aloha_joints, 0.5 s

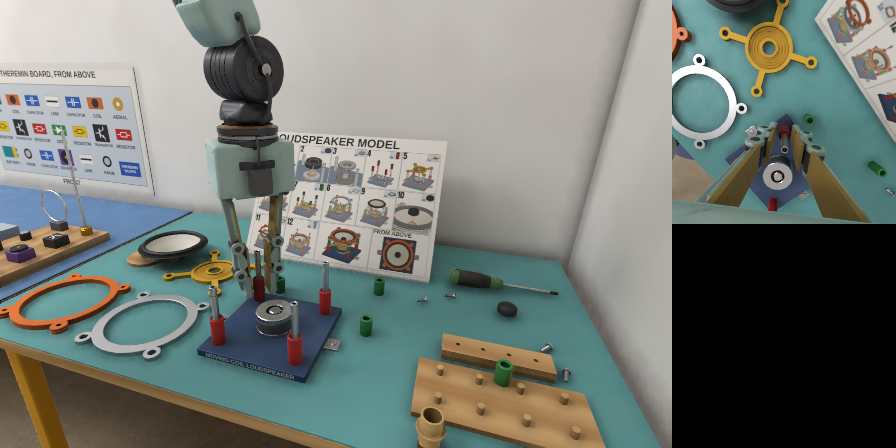R joints 26 32 123 0 26 -71, 594 -272 53, 0 0 -100, 70 -71 0, 29. Torso joints 19. Camera 95 -565 375, 89 27 -36, 30 -95 2
[0.450, 0.554, 2.138, 0.001, 0.445, -1.231, 0.16, 0.019]

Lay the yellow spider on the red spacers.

[0.435, 0.475, 2.106, 0.000, 0.556, -1.256, 0.39, 0.019]
